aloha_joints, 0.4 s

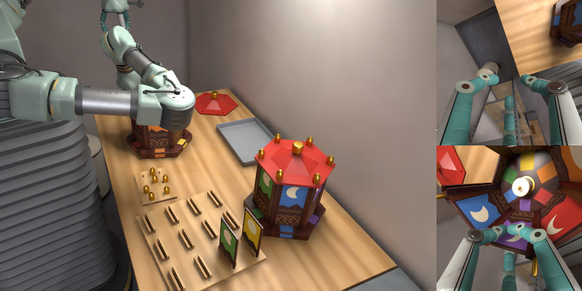R joints 78 29 -72 134 -148 117 58, 408 -41 152, 28 24 -93, -96 -1 -29, 7, tips 0 -12 146, 8 0 145, -12 7 147. L joints 114 45 -92 107 -112 122 -69, 452 222 282, 0 0 -100, 0 -100 0, 43, tips 0 30 147, 25 -15 147, -25 -15 147. Torso joints 353. Base. Camera 60 -1008 713, 46 66 -60, 83 -55 4
[1.985, 0.781, -1.612, 1.867, -1.955, 2.135, -1.201, 0.31, 0.000, 0.030, 0.147, 0.025, -0.015, 0.147, -0.025, -0.015, 0.147, 1.365, 0.500, -1.262, 2.331, -2.580, 2.037, 1.017, 0.05, 0.000, -0.012, 0.146, 0.008, 0.000, 0.145, -0.012, 0.007, 0.147, 0.353, 0.000, 0.000, 0.000]

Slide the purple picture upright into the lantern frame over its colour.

[1.985, 0.781, -1.611, 1.868, -1.955, 2.135, -1.199, 0.31, 0.000, 0.030, 0.147, 0.026, -0.015, 0.147, -0.026, -0.015, 0.147, 1.359, 0.503, -1.263, 2.349, -2.594, 2.039, 1.035, 0.14, 0.000, -0.016, 0.146, 0.019, 0.013, 0.147, -0.015, 0.009, 0.146, 0.353, 0.000, 0.000, 0.000]
